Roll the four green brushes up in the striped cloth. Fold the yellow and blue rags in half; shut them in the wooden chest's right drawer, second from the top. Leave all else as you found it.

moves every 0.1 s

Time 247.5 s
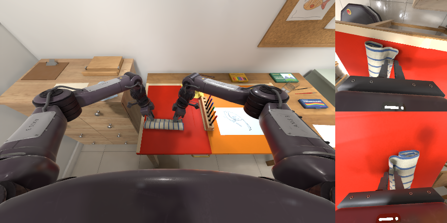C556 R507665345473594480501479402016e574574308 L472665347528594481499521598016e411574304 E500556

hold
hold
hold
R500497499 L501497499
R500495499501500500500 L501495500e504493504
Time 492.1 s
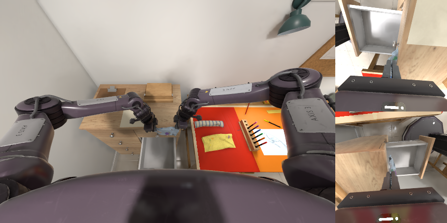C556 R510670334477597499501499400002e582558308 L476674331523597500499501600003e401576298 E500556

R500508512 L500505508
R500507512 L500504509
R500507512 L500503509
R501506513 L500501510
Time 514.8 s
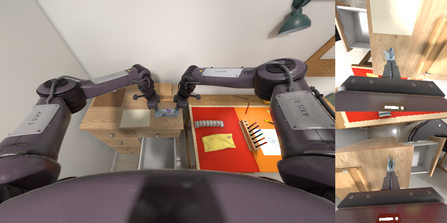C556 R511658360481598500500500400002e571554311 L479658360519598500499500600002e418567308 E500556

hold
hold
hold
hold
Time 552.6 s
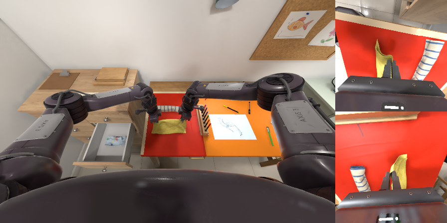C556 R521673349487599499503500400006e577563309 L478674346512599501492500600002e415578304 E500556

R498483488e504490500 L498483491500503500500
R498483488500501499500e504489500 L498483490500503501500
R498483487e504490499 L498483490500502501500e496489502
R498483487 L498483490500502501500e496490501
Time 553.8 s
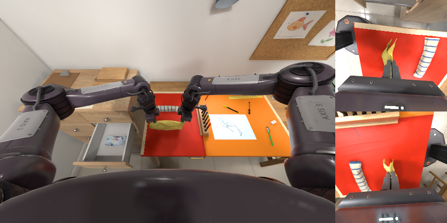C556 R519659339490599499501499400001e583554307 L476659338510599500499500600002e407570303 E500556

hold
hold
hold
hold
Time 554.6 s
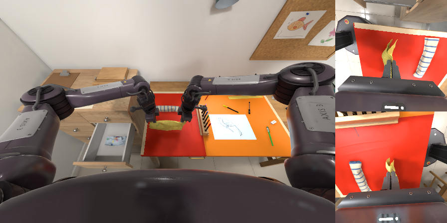C556 R519659339489599499501499400001e583554307 L476659338510599500499500600002e407570303 E500556

hold
hold
hold
hold
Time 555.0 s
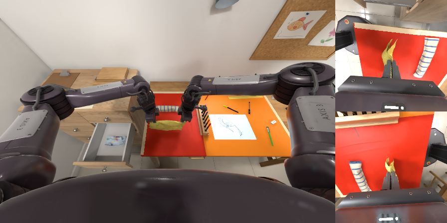C556 R519659339489599499501499400001e583554307 L476659338510599500499500600002e407570303 E500556

hold
hold
hold
hold
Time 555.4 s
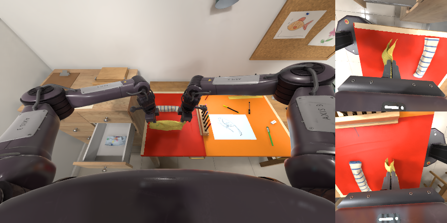C556 R519659339489599499501499400001e583554307 L476659338510599500499500600002e407570303 E500556

hold
hold
hold
hold
hold
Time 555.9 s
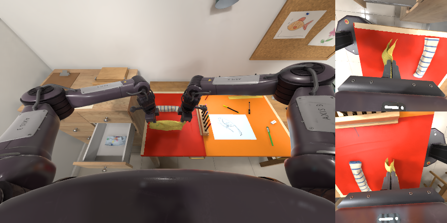C556 R519659339489599499501499400001e583554307 L476659338510599500499500600002e407570303 E500556

R498499497 L498500497
R496498495 L496500495
R493497492 L494500492
R491497490 L492500490501500501500
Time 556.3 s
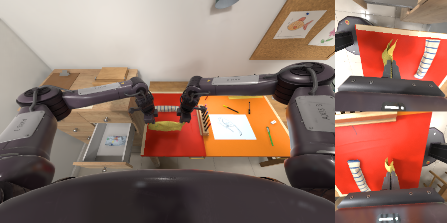C556 R517658337489599499501499400001e583554307 L474660336510599500499500600002e405570302 E500556

R489497488500500499500 L489500488
R487496486 L487501487
R486495485501500499500 L487501486
R487495485 L487501486
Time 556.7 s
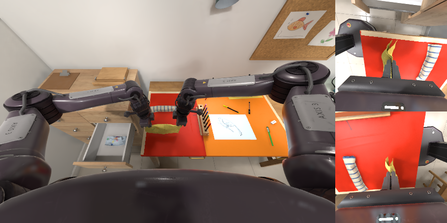C556 R511657331491600500501500400001e580554308 L469660331510600501499499600002e400571299 E500556

R487496486 L487501486500500501500
R487496486 L488501486
R489497488 L490501488
R491497489500500499500 L492500490
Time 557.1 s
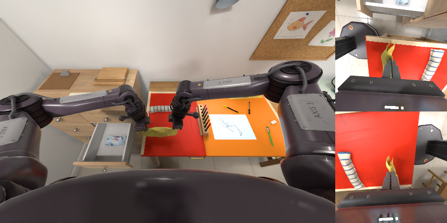C556 R506655326491600500501500400001e577555310 L463661326509600501499499600002e394571295 E500556

R494497491 L494500492
R496498494e493497503 L496500494
R498499497 L498500497
hold
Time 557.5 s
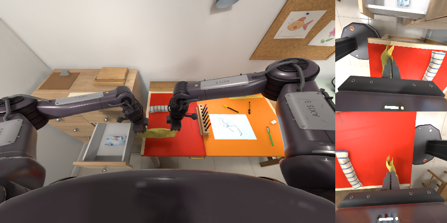C556 R504655324492600500501500400001e575553311 L462661324509600501499499600002e392570293 E500556

hold
L501499499
hold
hold
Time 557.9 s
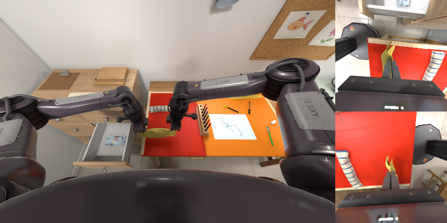C556 R504655324492600500501500400001e575553311 L462661324509600501499499600002e392570293 E500556

hold
L501499499
hold
hold
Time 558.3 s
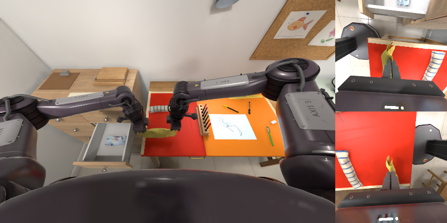C556 R504655324492600500501500400001e575553311 L462661324509600501499499600002e392570293 E500556

hold
hold
hold
hold
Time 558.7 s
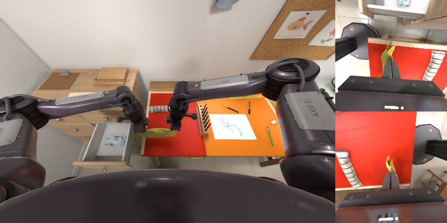C556 R504655324492600500501500400001e575553311 L462661324509600501499499600002e392570293 E500556

hold
hold
B500502500
B500508500
B500517500
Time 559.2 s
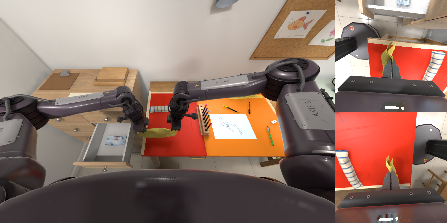C556 R503655324491600500501500400001e574553311 L462661324509600501499499600002e391570293 E500556

B500526500
B500533500
B500540500
B500546500
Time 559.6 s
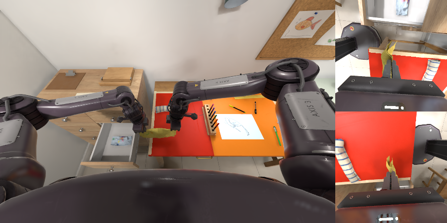C556 R503654324492600500501500400001e574553311 L461661324509600501499499600002e392570293 E500556

B500551500
B500554500
B500557500
B500559500
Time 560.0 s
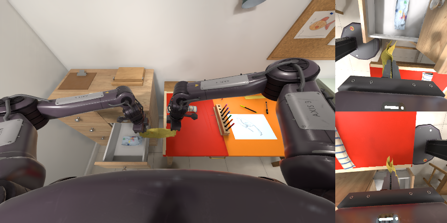C556 R504655324492600500501500400001e575553310 L462661324509600501499499600002e392570293 E500556

B500560500
B500560500
B500558500
B500555500
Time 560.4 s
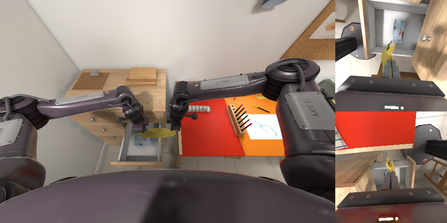C556 R504654324492600500501500400001e576553311 L462661324509600501499499600002e393570293 E500556

B500552500
B500547500
B500541500
B500535500
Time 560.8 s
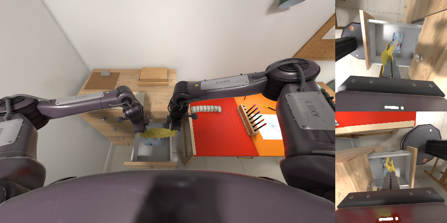C556 R505654324492600500501500400001e576553310 L463661324509600501499499600002e393570293 E500556

B500527500
B500519500
B500511500
L503499499500500501500
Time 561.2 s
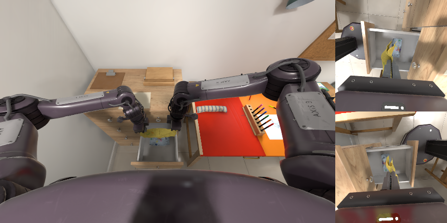C556 R505655324492600500500500400001e577553310 L463661324509600501499499600002e394570294 E500556

L502499499
hold
hold
hold
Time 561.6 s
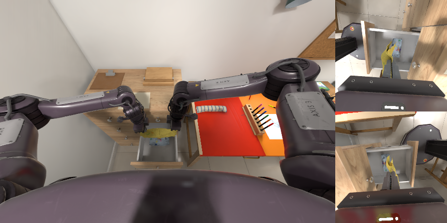C556 R504655324491600500501500400001e574553310 L462661324508600501499499600002e392570294 E500556

hold
hold
hold
hold
